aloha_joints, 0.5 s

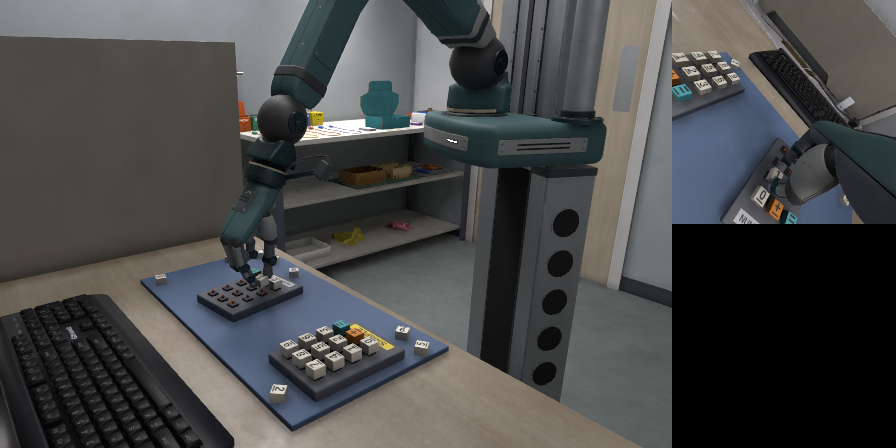R joints -29 49 99 9 -4, 547 286 58, -18 -15 -97, 82 52 -23, 5, tips 15 32 125, 16 59 126, 7 44 67. Torso joints 638. Camera 586 1008 365, -21 -93 -30, -98 22 0
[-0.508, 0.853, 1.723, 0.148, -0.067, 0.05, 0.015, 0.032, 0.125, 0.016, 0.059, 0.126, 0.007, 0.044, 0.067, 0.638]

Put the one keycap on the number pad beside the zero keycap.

[-0.507, 0.870, 1.735, 0.095, -0.060, 0.00, 0.016, 0.039, 0.123, 0.017, 0.052, 0.124, 0.007, 0.044, 0.066, 0.638]
